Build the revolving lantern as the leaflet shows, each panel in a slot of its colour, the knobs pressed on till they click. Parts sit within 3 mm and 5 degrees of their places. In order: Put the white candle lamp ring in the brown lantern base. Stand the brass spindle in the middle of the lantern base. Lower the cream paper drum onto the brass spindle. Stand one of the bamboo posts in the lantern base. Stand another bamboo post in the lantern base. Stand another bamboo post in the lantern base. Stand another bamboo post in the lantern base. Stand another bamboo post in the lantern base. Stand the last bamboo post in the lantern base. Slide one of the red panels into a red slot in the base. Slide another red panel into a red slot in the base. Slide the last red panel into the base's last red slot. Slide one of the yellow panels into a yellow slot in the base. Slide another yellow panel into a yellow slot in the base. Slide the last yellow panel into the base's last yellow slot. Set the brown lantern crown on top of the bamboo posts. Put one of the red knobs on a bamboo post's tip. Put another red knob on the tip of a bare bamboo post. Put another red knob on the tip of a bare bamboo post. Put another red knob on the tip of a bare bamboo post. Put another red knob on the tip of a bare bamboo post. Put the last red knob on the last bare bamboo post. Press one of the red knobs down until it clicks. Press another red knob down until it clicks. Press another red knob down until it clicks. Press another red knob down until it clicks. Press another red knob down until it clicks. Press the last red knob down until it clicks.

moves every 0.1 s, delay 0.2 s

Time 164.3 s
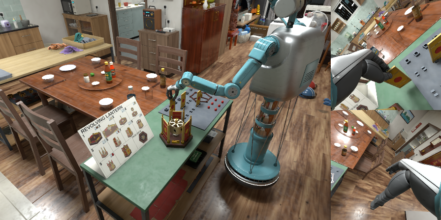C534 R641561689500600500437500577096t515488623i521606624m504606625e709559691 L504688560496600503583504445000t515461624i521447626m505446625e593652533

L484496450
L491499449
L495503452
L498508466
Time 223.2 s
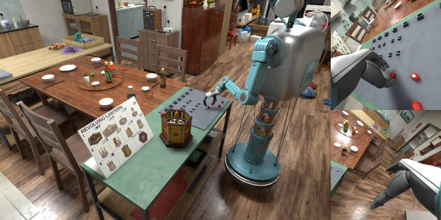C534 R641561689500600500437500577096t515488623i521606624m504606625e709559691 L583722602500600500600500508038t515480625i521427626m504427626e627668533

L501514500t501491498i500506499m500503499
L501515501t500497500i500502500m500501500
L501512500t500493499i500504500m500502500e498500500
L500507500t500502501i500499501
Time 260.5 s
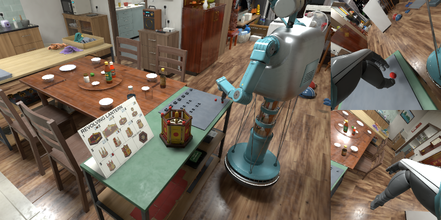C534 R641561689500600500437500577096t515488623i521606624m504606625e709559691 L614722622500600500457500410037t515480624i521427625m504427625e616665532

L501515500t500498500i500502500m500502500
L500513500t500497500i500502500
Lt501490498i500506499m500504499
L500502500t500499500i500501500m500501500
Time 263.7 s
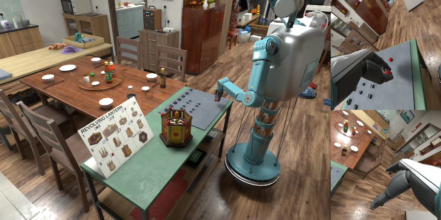C534 R641561689500600500437500577096t515488623i521606624m504606625e709559691 L596712603500600501516501401009t516465625i521440627m504442626e629660514

L480490480500481501500
L480490480499481501500
L480490481500481500500e520502502
L480490481500481500500
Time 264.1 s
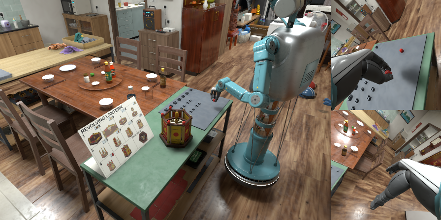C534 R641561689500600500437500577096t515488623i521606624m504606625e709559691 L589708596499600501540501408009t516465625i521440627m504442626e636659512

L480490480500481501500
L480490480500481501500
L480490480499481501500
L480490481499481500500
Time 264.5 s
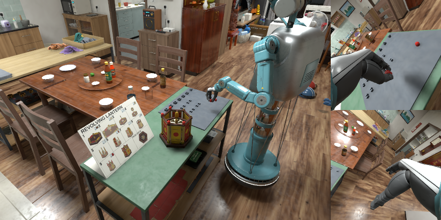C534 R641561689500600500437500577096t515488623i521606624m504606625e709559691 L580704587498600501564502423009t516465625i521440627m504442626e643660514

L480490481500480500500e500502502
L480490481500480501500e497500500
L479490480500481501500
L479489480500481501500
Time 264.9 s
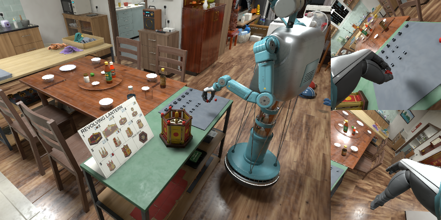C534 R641562689500600500437500577096t515488623i521606624m504606625e709559691 L572700578498600500583502445009t516465625i521440627m504442626e644661515

L480489481499481500500e492503503
L480489481499481500500e488501500
L479490480500481501500e490504506
L480490480500481501500e492506512
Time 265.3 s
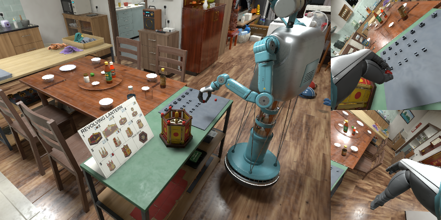C534 R641561689500600500437500577096t515488623i521606624m504606625e709559691 L564695570498600499595502470009t516465625i521440627m504442626e642662517

L480490481500481501500
L480489481499481500500
L480490480499481500500
L479489480500481501500
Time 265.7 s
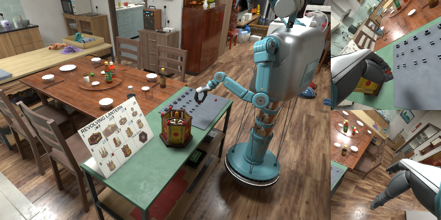C534 R641561689500600500437500577096t515488623i521606624m504606625e709559691 L555691561497600499600503498009t516465625i521440627m504442626e637665522

L479490481500481501500e484506520
L480490481499481500500e482505520
L480490481499481500500
L479489480499481501500
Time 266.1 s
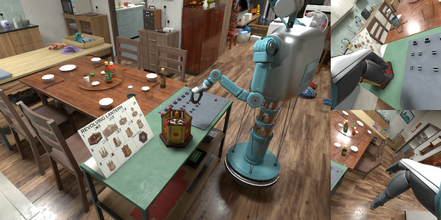C534 R641561689500600500437500577096t515488623i521606624m504606625e709559691 L546686553497600498596503526009t516465625i521440627m504442626e630667530

L480490480500481501500
L480491480500481501500
L480492481500481501500
L480493481499481500500
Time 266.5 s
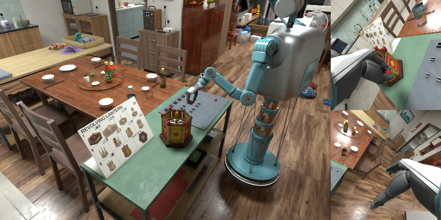C534 R641561689500600500437500577096t515488623i521606624m504606625e709559691 L537682543498600497583504555009t516465625i521440627m504442626e620667535

L480494481499481500500
L481496481500482501500
L485501486500486501500
L490504491499491500500
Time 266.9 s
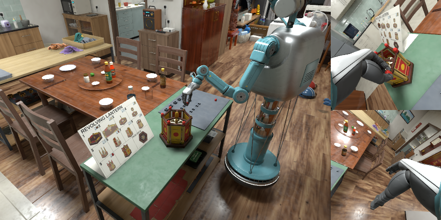C534 R641561689500600500437500577096t515488623i521606624m504606625e709559691 L530679535498600496567504574009t516465625i521440627m504442626e610664539

L495504496499496500500
hold
L500500500500500501500
hold
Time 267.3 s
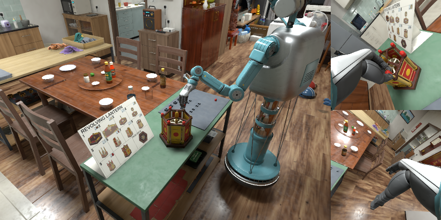C534 R641561689500600500437500577096t515488623i521606624m504606625e709559691 L526681532499600496558504581009t516465625i521440627m504442626e607663540

hold
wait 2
L501501500501500501500
L501501501501500503500
L501502501501500503500
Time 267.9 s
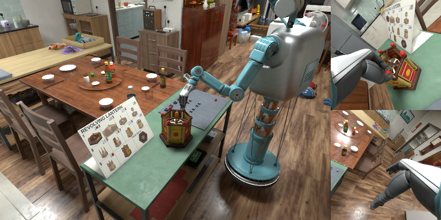C534 R641561689500600500437500577096t515488623i521606624m504606625e709559691 L526681532497600496558505581009t516465625i521440627m504442626e608663540

L501502501501500503500
L500502500
L500503500
L500504500
